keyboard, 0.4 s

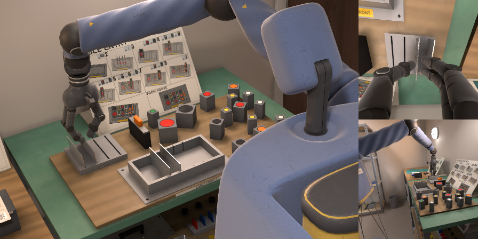R -360 982 1531, -5 100 -3, -86 -6 -50, 12, tips 0 -18 176, 15 17 178, -15 17 178. Camera 1972, -3 53 85, 100 7 0

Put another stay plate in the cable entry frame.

> d1 f9 w2
